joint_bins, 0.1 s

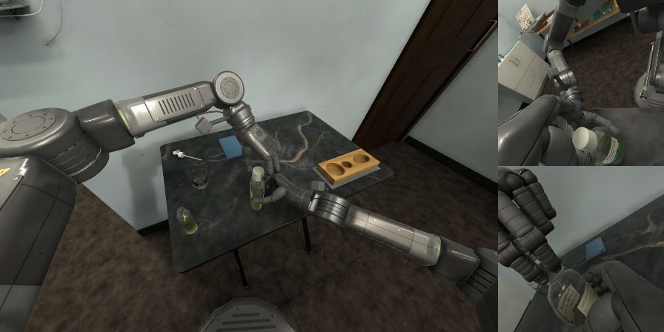R joints 48 54 -64 117 32 -12 103, 478 -45 68, 0 95 -32, 100 1 2, 61, tips 16 9 124, 21 84 125, 4 86 126, -13 87 122, -28 81 109. L joints 107 14 -90 75 129 -77 -66, 476 -48 160, 1 1 -100, 55 83 1, 37, tips 15 -20 124, 24 -72 126, 6 -72 126, -10 -42 58, -22 -41 53. Torso joints 179. Base. Head -3 37. Camera 165 -5 511, 69 -4 -72, -5 -100 1

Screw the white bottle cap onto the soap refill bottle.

128 128 128 128 128 128 128 124 128 128 128 128 128 128 128 128 128 128 128 128 128 128 128 136 136 118 146 115 154 171 98 128 128 128 128 128 128 128 128 128 128 128 130 128 128 128 128 128 128 128 128 128
